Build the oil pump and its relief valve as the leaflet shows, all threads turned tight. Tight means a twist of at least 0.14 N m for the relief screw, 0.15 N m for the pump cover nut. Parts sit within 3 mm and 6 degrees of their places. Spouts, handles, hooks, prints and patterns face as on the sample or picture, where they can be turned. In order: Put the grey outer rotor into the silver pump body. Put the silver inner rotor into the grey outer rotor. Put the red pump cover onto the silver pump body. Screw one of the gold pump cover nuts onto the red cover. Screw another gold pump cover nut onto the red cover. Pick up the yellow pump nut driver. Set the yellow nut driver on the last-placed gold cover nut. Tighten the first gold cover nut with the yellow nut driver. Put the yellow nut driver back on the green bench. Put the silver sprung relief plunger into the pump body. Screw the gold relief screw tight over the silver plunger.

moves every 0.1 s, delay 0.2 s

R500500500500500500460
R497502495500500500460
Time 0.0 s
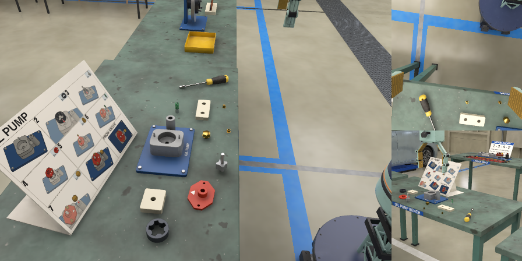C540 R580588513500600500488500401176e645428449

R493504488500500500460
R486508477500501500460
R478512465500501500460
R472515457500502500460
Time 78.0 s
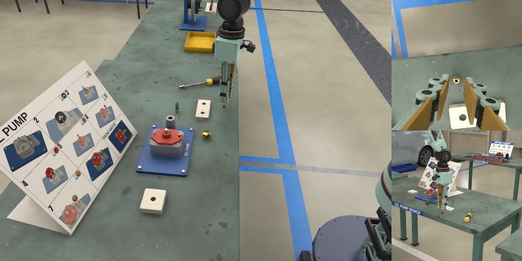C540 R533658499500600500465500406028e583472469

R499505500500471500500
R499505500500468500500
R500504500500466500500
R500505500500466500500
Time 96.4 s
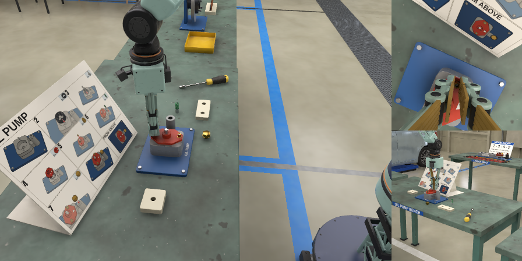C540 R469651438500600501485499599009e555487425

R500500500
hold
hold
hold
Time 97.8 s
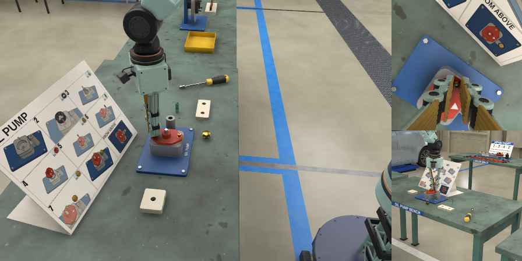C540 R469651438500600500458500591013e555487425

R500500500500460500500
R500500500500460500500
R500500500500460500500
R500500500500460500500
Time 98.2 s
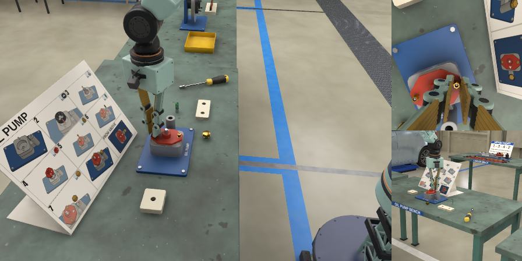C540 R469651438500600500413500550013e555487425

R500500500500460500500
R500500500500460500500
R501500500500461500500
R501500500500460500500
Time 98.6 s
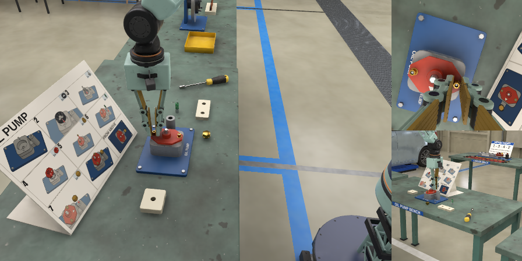C540 R469651438500600500401500490013e555487425

R500500500501460500500
R500500500501461499500
R500500500500460499500
R500500501500460500500
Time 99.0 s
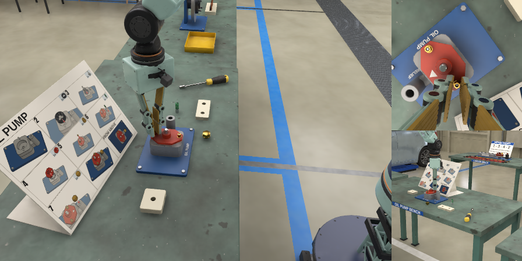C540 R469651438499600500425500434013e556486425

R500500500500461500500
R500500499500461500500
R500500500500460500500
R500500501500460500500
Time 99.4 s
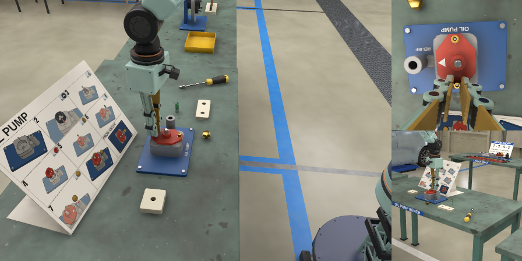C540 R469651438500600500477500403013e555486425

R500500500500460500500
R500500500500460500500
R500500500500461500500
R500500500500460500500
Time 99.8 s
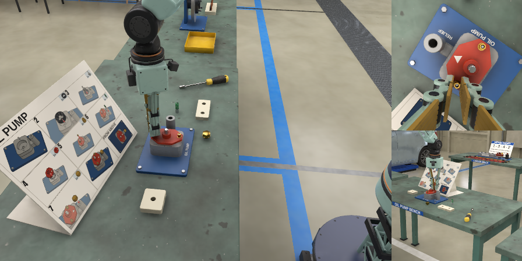C540 R469651438500600500538500408013e556486425

R500500500500460499500
R500500500501461500500
R499500500500460500500
R500500500500460500500
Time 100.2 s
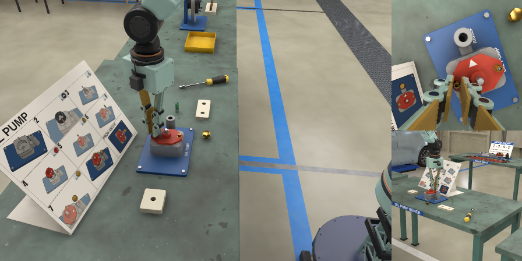C540 R469651438500600500585500447013e555487425

R500500500500461500500
R500500500500461500500
R500500500500460500500
R500500500500460500500
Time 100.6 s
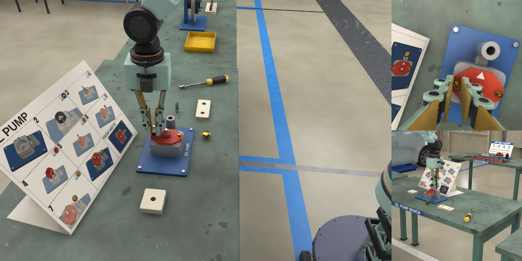C540 R469651438500600500600500498013e555487425

R500500500500466500500
R500500500500483500500
R500500500500496500500
hold
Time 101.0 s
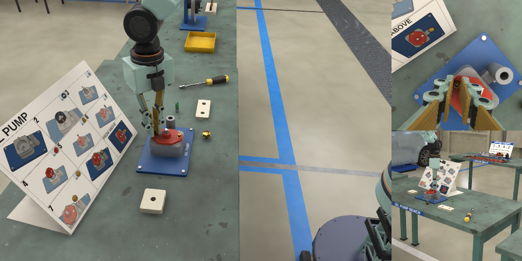C540 R469651438500600500580500560013e555487425

hold
R500500500500500500487
hold
hold
hold
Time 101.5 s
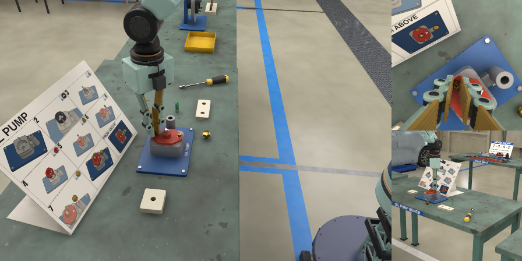C540 R469651438500600500578500563013e555486425

hold
hold
R500500500500507500500
R500500500500523500500
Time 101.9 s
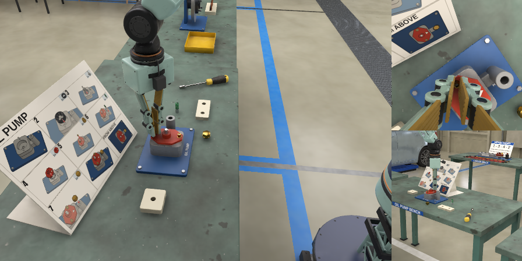C540 R469651438500600500578500563009e555486425

R500500500500535500500
R500500500500539500500
R500500500500540500500
R500500500500540500500
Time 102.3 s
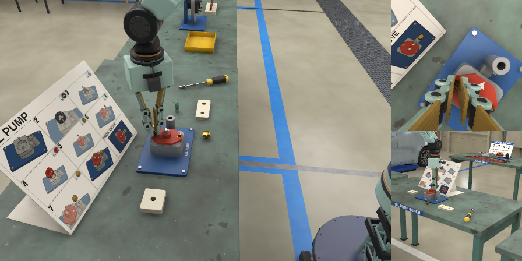C540 R469651438500600500593500536009e555486425

R500500500500540500500
R500500500500540500500
R500500500500539500500
R500500500500539500500
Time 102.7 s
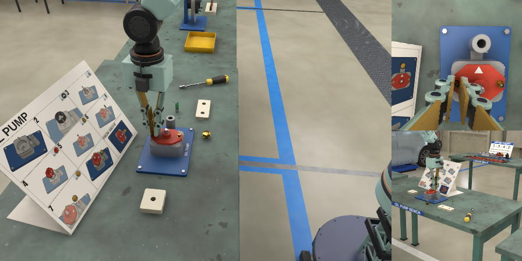C540 R469651438500600500595500468009e555487425

R500500500500540500500
R500500500500540500500
R500500500500540501500
R500500500500540501500
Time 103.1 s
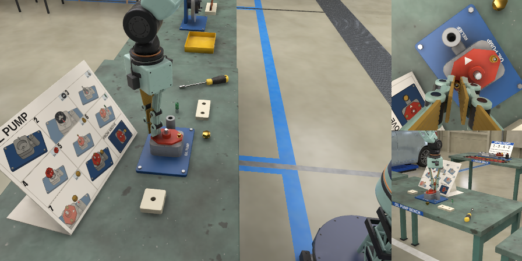C540 R469651438500600500558500419009e555487425

R500500500500539500500
R500500500500540499500
R500500500500540500500
R500500500500540501500
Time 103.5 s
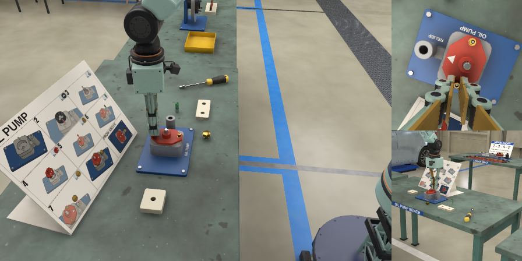C540 R469651438500600501501501400009e556486425

R500500500500540501500
R500500500500540500500
R500500500499540500500
R500500500499540500500
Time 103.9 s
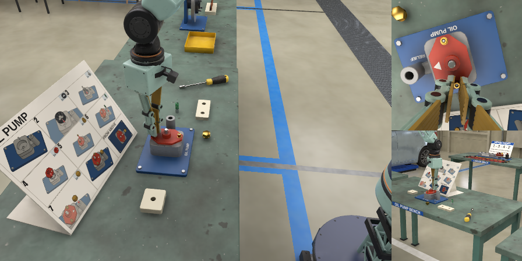C540 R469651437500600501442501418009e555486425

R500500500500540500500
R500500500501539500500
R500500500500539501500
R500500500499540501500
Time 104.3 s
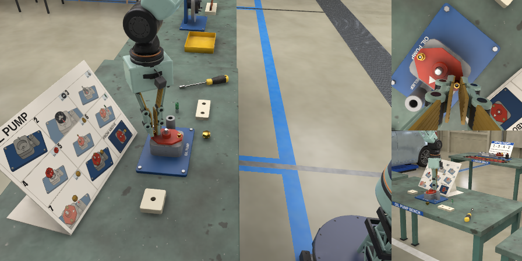C540 R469651438500600500408500460009e555487425

R500500500499540500500
R500500500500540500500
R500500500501540500500
R500500500500540500500
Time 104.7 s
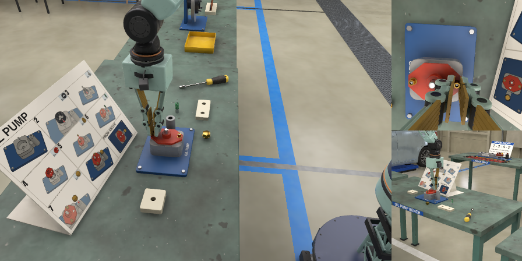C540 R469651438500600500402500520009e555487425

R500500500499540500500
R500500500500540501500
R500500500500540500500
R500500500500540500500
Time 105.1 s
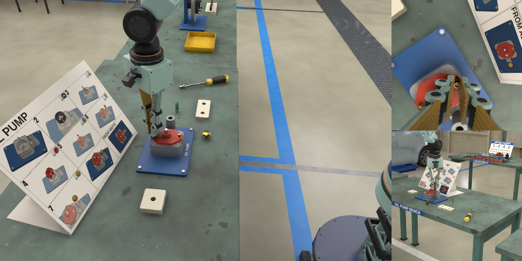C540 R469651438500600500438500579009e555487425

R500500500500530500500
R500500500500514500500
R500500500500503500500
hold
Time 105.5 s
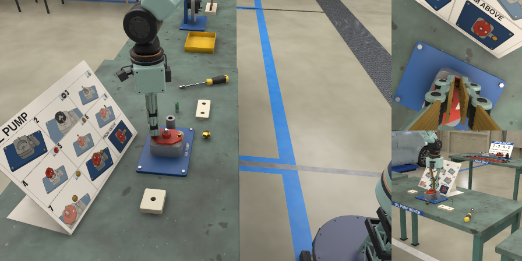C540 R469651438500600500484500599009e555487425

hold
R500500500500500500510
R500500500500500500505
hold
hold
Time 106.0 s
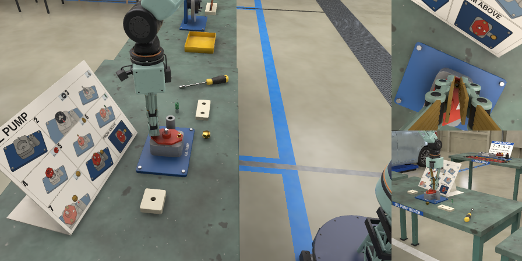C540 R469651438500600500485500599010e555487425

hold
hold
R500500500500491500500
R500500500500474500500
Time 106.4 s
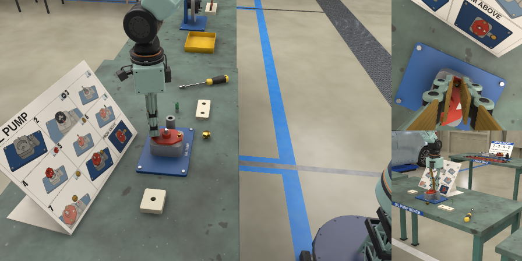C540 R469651438500600500485500599014e555487425

R500500500500463500500
R500500500500460500500
R500500500500460500500
R500500500500460500500
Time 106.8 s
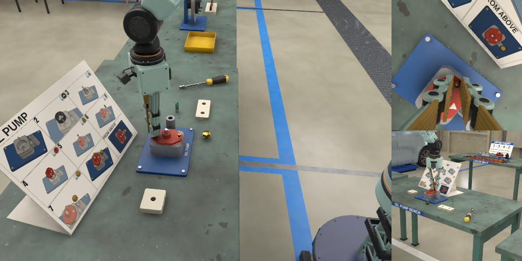C540 R469651438500600500453500588014e555487425

R500500500500460500500
R500500500500460500500
R500500500500460500500
R500500500500461500500
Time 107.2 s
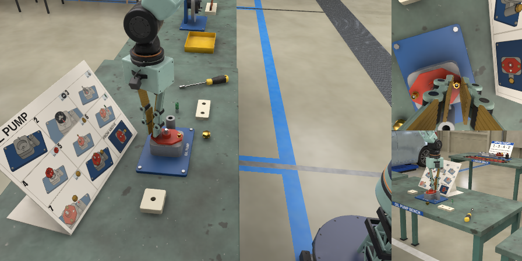C540 R469651438500600500410500544014e555487425

R500500500500460499500
R501500500500460499500
R500501500500460500500
R500500500500461500500
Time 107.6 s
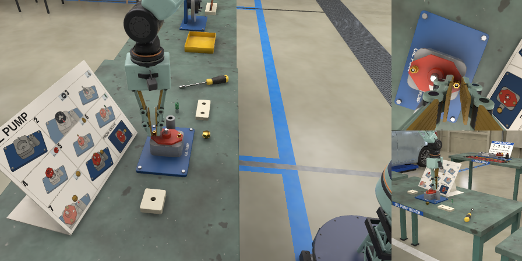C540 R469651438500600500401500484014e555487425

R500500500500460500500
R500500500500460500500
R500500501500460500500
R500500500500460500500
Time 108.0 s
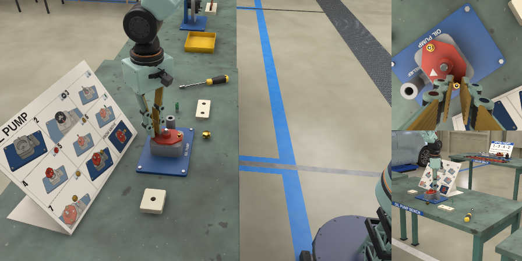C540 R469651437500600500424500435014e555487425

R500500500500460500500
R500500500500460500500
R500500500500460500500
R500500500500461500500
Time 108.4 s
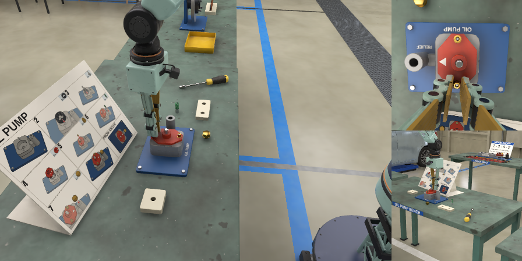C540 R469651438500600500483500401014e555487425

R500500500500461500500
R500500500500460500500
R500500500500460500500
R500500500500460500500
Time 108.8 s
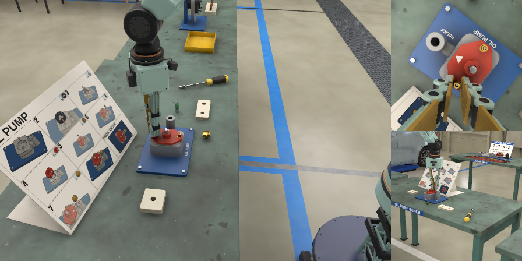C540 R469651438500600500536500407014e555487425

R500500500500460500500
R500500500500460500500
R500500500500461500500
R500500500500460500500
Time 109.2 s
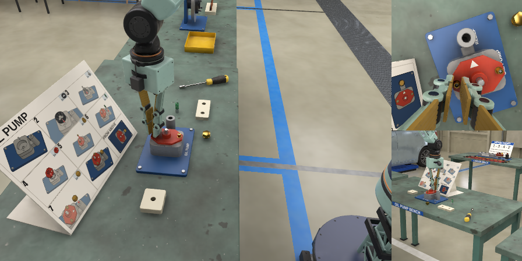C540 R469651438500600500588500452014e555487425

R500500500500460500500
R500500500500460500500
R500500500500460500500
R500500500500461500500
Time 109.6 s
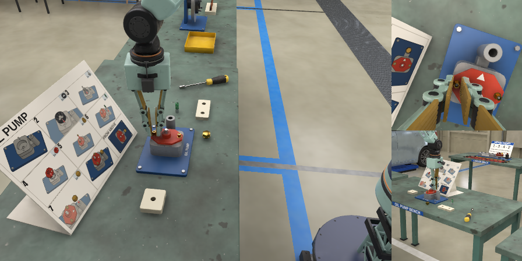C540 R469651438500600500599500512014e555487425

R500500500500473500500
R500500500500489500500
hold
hold
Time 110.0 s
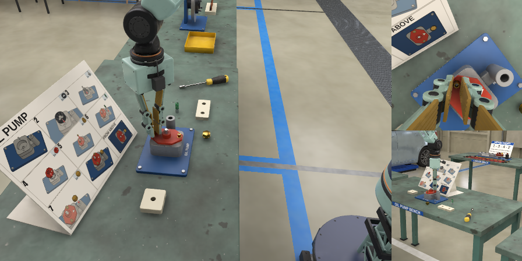C540 R469651438500600500579500561014e555487425

R500500500500501500486
hold
hold
hold
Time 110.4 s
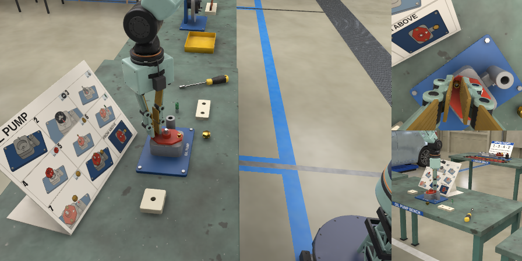C540 R469651438500600500578500563014e555487425

hold
hold
R500500500500505500500
R500500500500520500500
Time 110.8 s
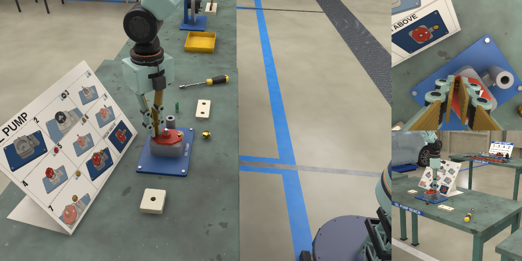C540 R469651438500600500578500563009e555487425

R500500500500534500500
R500500500500540500500
R500500500500540500500
R500500500500539500500
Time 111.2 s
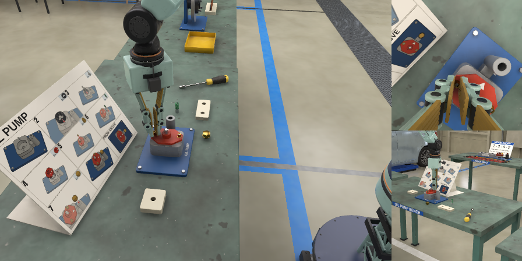C540 R469651438500600500595500530009e555487425

R500500500500540500500
R500500500500540500500
R500500500500540500500
R500500500500540500500
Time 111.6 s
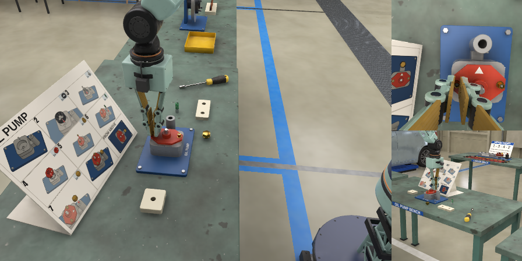C540 R469651438500600500595500469009e555487425

R500500500501540500500
R500500500501540500500
R500500500500539500500
R500500500499540501500
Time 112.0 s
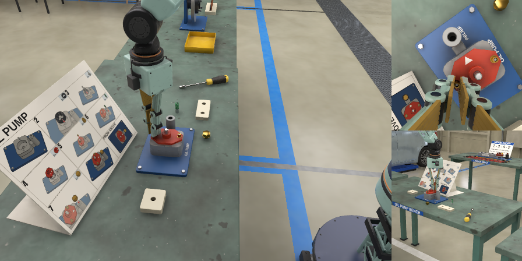C540 R469651437500600501560501420009e555487425

R500500500500540501500
R500500500500540500500
R500500500500540500500
R500500500499540500500
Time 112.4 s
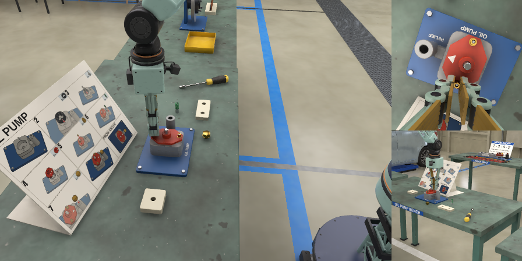C540 R469651438500600501502501400009e555487425

R500500500500540500500
R500500500500540500500
R500500500500540501500
R500500500500539501500
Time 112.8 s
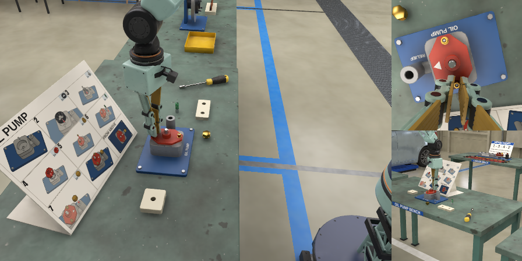C540 R469651438500600500450500413009e555487425

R500500500500539500500
R500500500499540500500
R500500500499540500500
R500500500500540500500
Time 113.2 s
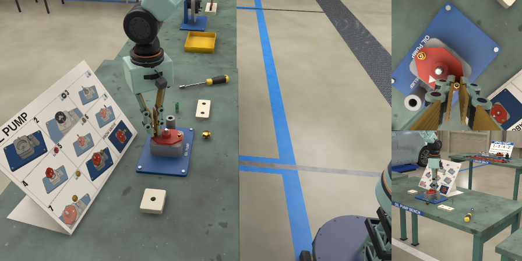C540 R469651438500600501406500465009e555487425

R500500500500540500500
R500500500500540501500
R500500500500540501500
R500500500500540500500
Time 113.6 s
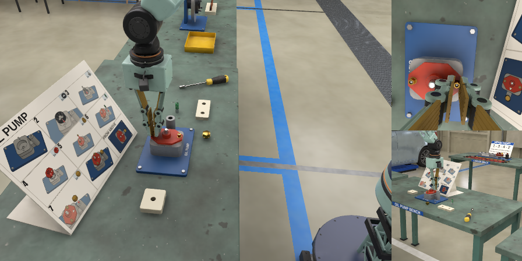C540 R469651438500600500404500526009e555487425

R500500500500539500500
R500500500500539500500
R500500500500540500500
R500500500500540500500
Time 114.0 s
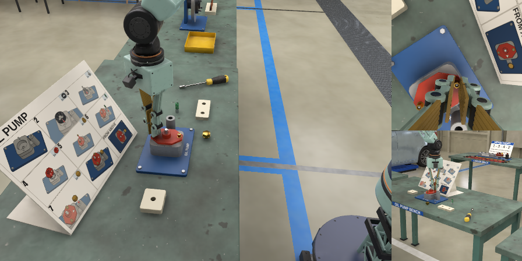C540 R469651438500600501431500572009e555487425

R500500500500532501500
R500500500500516501500
hold
hold
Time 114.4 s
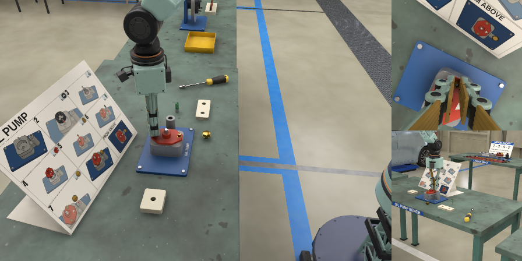C540 R469651438500600501484499599009e555487425

R500500500500500499510
R500500500500500500504
hold
hold
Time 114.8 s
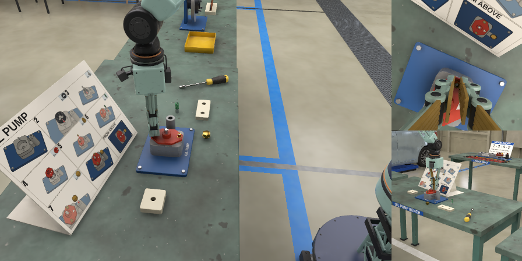C540 R469651438500600501485499599011e555487425

hold
hold
R500500500500498500500
R500500500500485500500
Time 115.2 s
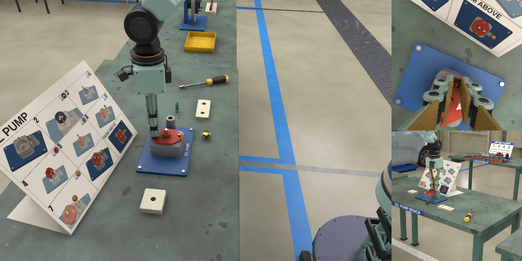C540 R469651438500600501485499599013e555487425

R500500500500469499500
R500500500500462499500
R500500500500461500500
R500500500500461500500
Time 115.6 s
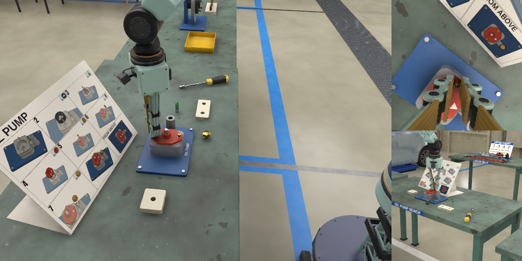C540 R469651438500600501455500589013e555487425

R500500500500460500500
R500500500500460500500
R500499500500461500500
R500500500500461500500
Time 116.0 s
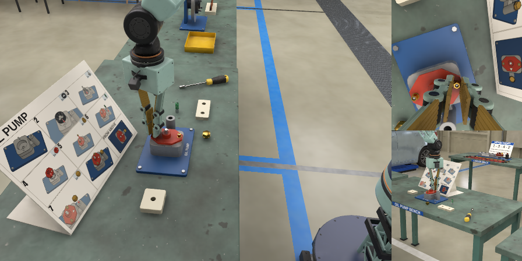C540 R469651437500600501412500547013e555487425

R500501500500461499500
R500500500500461499500
R500500500500461500500
R500500500500461500500
